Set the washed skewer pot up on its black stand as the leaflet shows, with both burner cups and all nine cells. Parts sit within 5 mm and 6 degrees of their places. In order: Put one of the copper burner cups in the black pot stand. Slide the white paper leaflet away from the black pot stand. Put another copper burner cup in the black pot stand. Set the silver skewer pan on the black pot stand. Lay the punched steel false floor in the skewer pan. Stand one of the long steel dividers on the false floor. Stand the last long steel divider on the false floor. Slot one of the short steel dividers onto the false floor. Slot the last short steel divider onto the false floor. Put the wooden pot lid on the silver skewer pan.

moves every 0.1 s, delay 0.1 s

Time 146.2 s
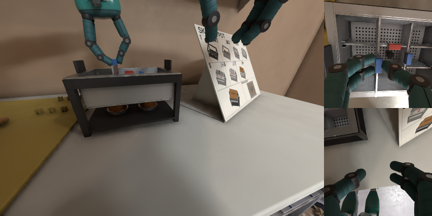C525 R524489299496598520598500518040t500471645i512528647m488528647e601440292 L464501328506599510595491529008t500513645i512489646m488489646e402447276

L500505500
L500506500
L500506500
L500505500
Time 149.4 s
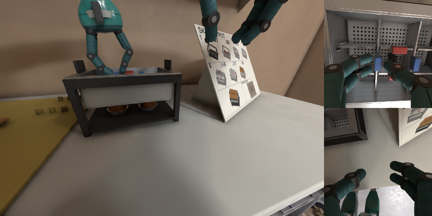C525 R524489299496598520598500518040t500471645i512528647m488528647e601440292 L464506328506599510595491529018t500518645i512483646m488483646e402450276

L491464495499486501500t500505500i500495500m500495500
L480471490499483501500t500507500i500493500m500494500
L469483486499482501500
L458493482499481501500
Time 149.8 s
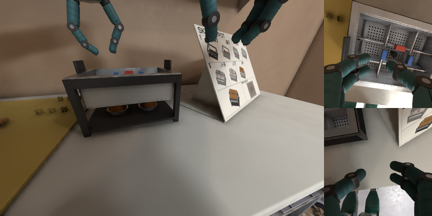C525 R524489299496598520598500518040t500471645i512528647m488528647e600440292 L458493325503599511587492549028t500523645i512478646m488479646e399443273

L454500479499481501500
L453506479499481501500
L453508479499482501500e469499468
L454510480499482501500e472498467
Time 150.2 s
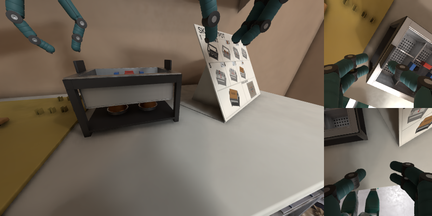C525 R524489299496598520598500518040t500471645i512528647m488528647e601440292 L438494316499599510569494572032t500525645i512476646m488477646e386442262

L455512480499481501500
L455514480499481501500
L454515480498481501500
L454516480498481500500
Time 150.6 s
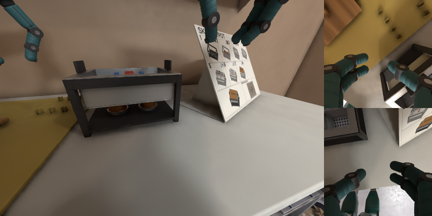C525 R524489299496598520598500518040t500471645i512528647m488528647e601440292 L418499307495600508547495588032t500525645i512476646m488477646e374443247

L454516480499481500500
L454515480499482501500
L453515479499482501500
L454515480499481500500
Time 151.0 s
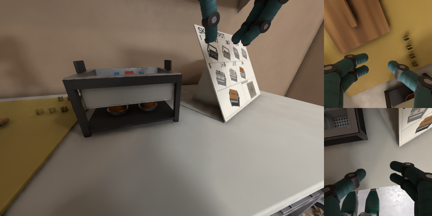C525 R524489299496598520598500518040t500471645i512528647m488528647e601440292 L398506298492600504520497598032t500525645i512476646m488477646e366444232

L454515480498481500500
L454516480498481500500
L454516480499482501500
L460519482499484501500
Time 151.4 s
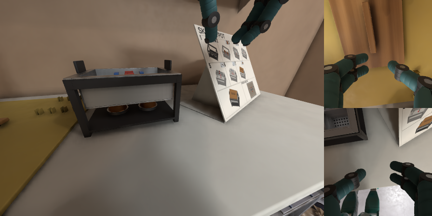C525 R524489299496598520598500518040t500471645i512528647m488528647e601440292 L377513289492600500491500600032t500525645i512476646m488477646e363444219

L468523486499486500500
L481523492500492500500
L493519498
L500511500
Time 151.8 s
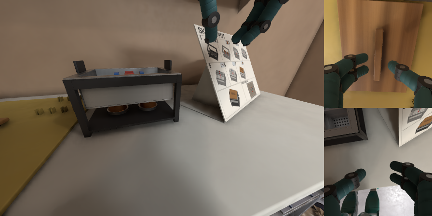C525 R524489299496598520598500518040t500471645i512528647m488528647e601440292 L366522284492600498475500597032t500525645i512476646m488477646e362445213

hold
hold
hold
L500506500
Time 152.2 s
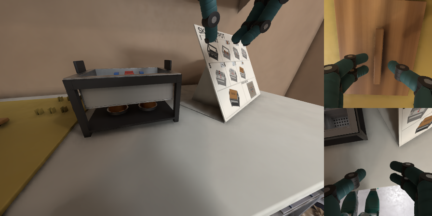C525 R524489299496598520598500518040t500471645i512528647m488528647e601440292 L366524284492600498476500597032t500525645i512476646m488477646e362446214

L500512500
L500515500
L500515501
L501514500e501500505
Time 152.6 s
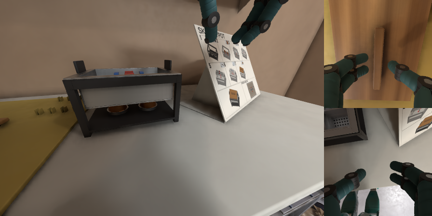C525 R524489299496598520598500518040t500471645i512528647m488528647e601440292 L366529284492600498476500597032t500525645i512476646m488477646e362447215

L501511500
L501505501
L500502500
hold
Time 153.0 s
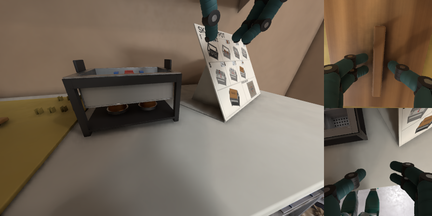C525 R524489299496598520598500518040t500471645i512528647m488528647e601440292 L366532284492600498476500597032t500525645i512476646m488477646e362447216

Lt500497500i500503500m500503500
Lt500496500i500504500m500504500
hold
Lt500496500i500504500m500504500
Lt500496500i500504500m500504500
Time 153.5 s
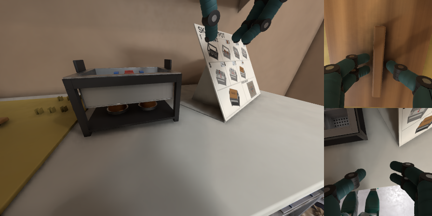C525 R524489299496598520598500518040t500471645i512528647m488528647e601440292 L366532284492600498476500597026t500522645i512479646m488480646e362447216

Lt500496500i500504500
Lt500496500i500504500m500504500
Lt500496500i500504500m500504500
Lt500496500i500504500
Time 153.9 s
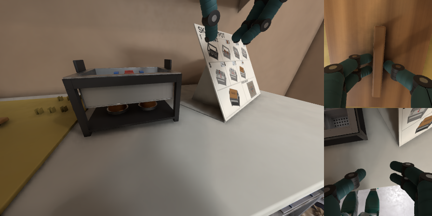C525 R524489299496598520598500518040t500471645i512528647m488528647e601440292 L366532284492600498476500597017t500518645i512483646m488483646e362447216

Lt500496500i500504500m500504500
Lt500497499i500502499m500502499
Lt500487494i500509496m500510496
Lt500478489i500517493m500517493
Lt500476487i500519492m500519492
L500498500i500519492m500519492
L500489500
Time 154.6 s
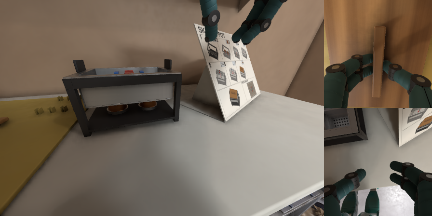C525 R524489299496598520598500518040t500471645i512528647m488528647e601440292 L366532284492600498476500597010t500514645i512486646m488487646e362447216

L501477501t500477488
L507466503
L515458506500499501500
L525456511
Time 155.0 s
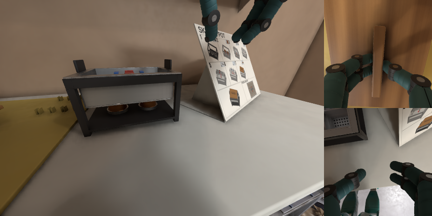C525 R524489299496598520598500518040t500471645i512528647m488528647e601440292 L368521285492600498475500597010t500513644i512486646m488486646e362445215

L533459514499500501500
L535462515499499502500
L536462516
L538464516499500501500
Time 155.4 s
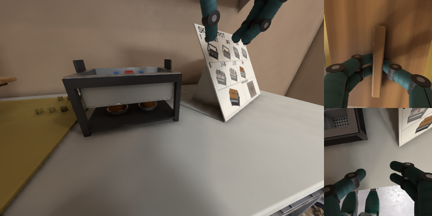C525 R524489299496598520598500518040t500471645i512528647m488528647e601440292 L382504291489599498474499597010t500513644i512486646m488486646e364443221

L540467517499500501500
L542473519499499502500e514492536
L545478520e519490540
L548484521
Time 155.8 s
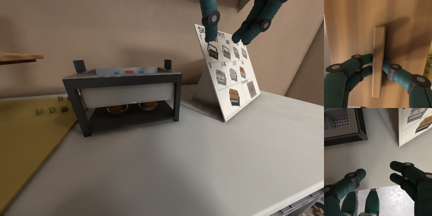C525 R524489299496598520598500518040t500471645i512528647m488528647e601440292 L400491299487599496474500596010t500513644i512486646m488486646e368440235

L549490521500499501500
L550495522500499502500
L550498522
L550500522499500501500
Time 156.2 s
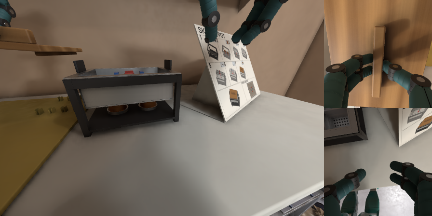C525 R524489299496598520598500518040t500471645i512528647m488528647e601440292 L421488308485599496473500596010t500513644i512486646m488486646e379438253

L551499521500500501500e538494535
L550500521500500502500e542487531
L550499521e545488528
L550499522500499501500e548495527
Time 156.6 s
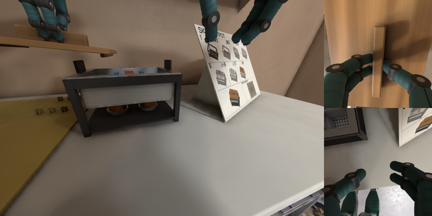C525 R524489299496598520598500518040t500471645i512528647m488528647e601440292 L443488318482598495472500596010t500513644i512486646m488486646e396436269

L549499522500499501500m500520491e549499524
L547499521500500501500
L543501518500500501500
L529507512
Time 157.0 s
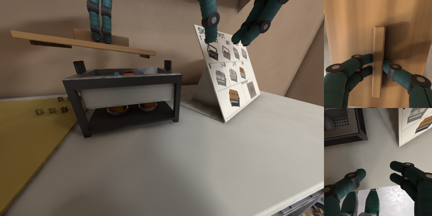C525 R524489299496598520598500518040t500471645i512528647m488528647e601440292 L464488327481598493471501596010t500513644i512486646m488487646e418435279

L515511506
L504509502
hold
hold
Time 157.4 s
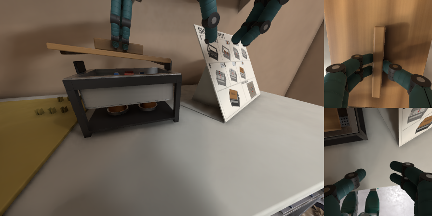C525 R524489299496598520598500518040t500471645i512528647m488528647e601440292 L470492329480598494471500596010t500513644i512486646m488487646e427438282

L500499500
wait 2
L501500501500500499500
L503500501500499497500
L504501501501499496500
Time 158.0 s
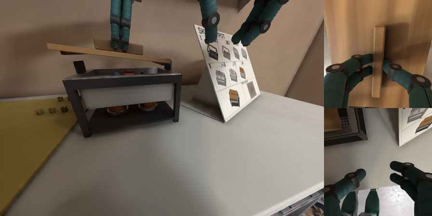C525 R524489299496598520598500518040t500471645i512528647m488528647e601440292 L470492330481598494471500596010t500513644i512486646m488487646e427438282

L504501502501500495500
L505501502501500495500
L505500502500500495500
L505501501500500496500
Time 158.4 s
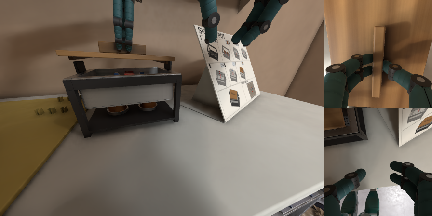C525 R524489299496598520598500518040t500471645i512528647m488528647e601440292 L472493330488599495471501596010t500513644i512486646m488487646e425439282

L502503501
L501505500500500499500
L500505500
L500505500
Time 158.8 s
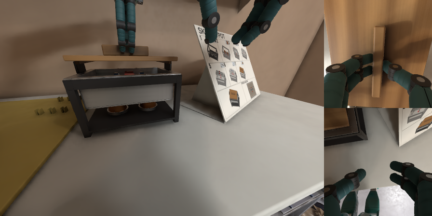C525 R524489299496598520598500518040t500471645i512528647m488528647e601440292 L474494331492600495471502596010t500513644i512486646m488487646e424440283

L500505499
L500505499
L500504500
L500505500
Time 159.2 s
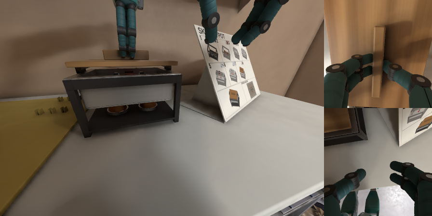C525 R524489299496598520598500518040t500471645i512528647m488528647e601440292 L474497331492600495471503596010t500513644i512486646m488487646e424441283

L500505500
L500505500
L500505500
L500505500
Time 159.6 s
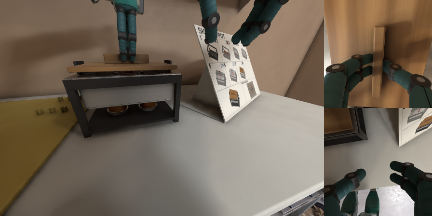C525 R524489299496598520598500518040t500471645i512528647m488528647e601440292 L474499331492600495471503596010t500513644i512486646m488487646e423443283

L500505500
L500505500
L500503500
L500499500
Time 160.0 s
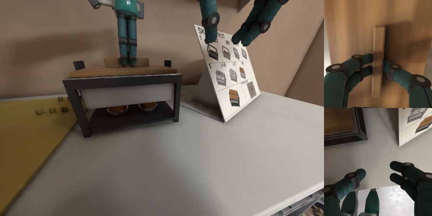C525 R524489299496598520598500518040t500471645i512528647m488528647e601440292 L474501331492600495471502596010t500513644i512486646m488487646e423444283

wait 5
L500500500t500485494i500513495m500513495
Lt500496499i500503499m500503499
Lt500501500i500499500m500499500
Lt500502500i500498500m500498500
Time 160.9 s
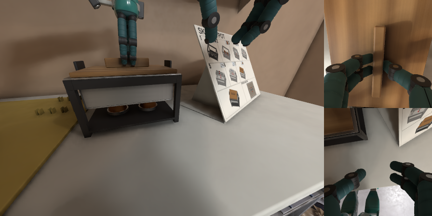C525 R524489299496598520598500518040t500471645i512528647m488528647e601440292 L474501331492600495471503596012t500514645i512486646m488486646e423444283

Lt500503500i500497500m500497500
Lt500504500i500496500m500495500
Lt500505500i500495500m500495500
hold
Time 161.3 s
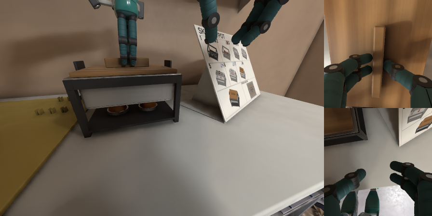C525 R524489299496598520598500518040t500471645i512528647m488528647e601440292 L474501331492600495471503596019t500518645i512482646m488482646e423444283

Lt500503500
hold
L500497500
L500489500
L500478498t500507500i500494500m500494500
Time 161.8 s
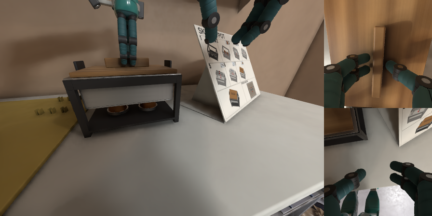C525 R524489299496598520598500518040t500471645i512528647m488528647e601440292 L474501331492600495471503596026t500522645i512479646m488479646e423444283

L499467492t500512500i500488500m500488500
L496464482
L492474467
L489488455
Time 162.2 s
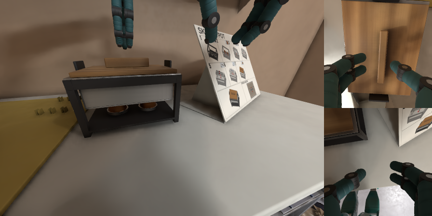C525 R524489299496598520598500518040t500471645i512528647m488528647e601440292 L473488327492600495471502596044t500531645i512470646m488470647e421437281

L488496450
L488499449
L488501448
L488501449
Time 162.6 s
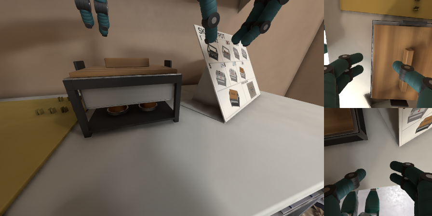C525 R524489299496598520598500518040t500471645i512528647m488528647e601440292 L468485306492600496471501596049t500534645i512467646m488467646e407433274

L489501453
L491501460e483492484
L494501473e489494489
L497501484
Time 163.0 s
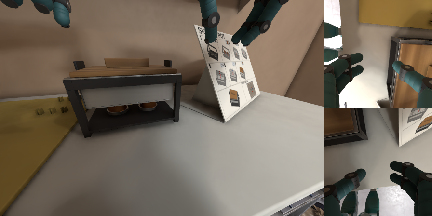C525 R524489299496598520598500518040t500471645i512528647m488528647e601441292 L463485286492600496471501596050t500534645i512467646m488467646e397431267

L498500493
hold
L500500500
hold
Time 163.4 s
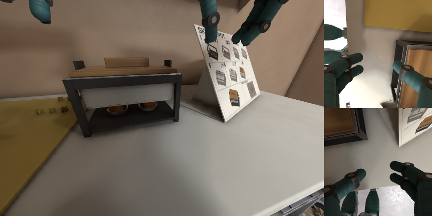C525 R524489299496598520598500518040t500471645i512528647m488528647e601440292 L462485282492600495471502596050t500534645i512467646m488467646e395430265

hold
hold
hold
hold
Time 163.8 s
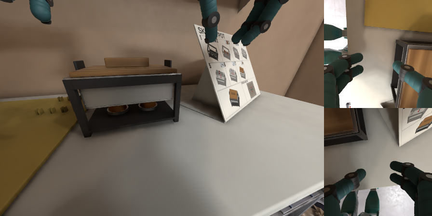C525 R524489299496598520598500518040t500471645i512528647m488528647e601440292 L462485282492600495471503596050t500534645i512467646m488467646e395430265

hold
hold
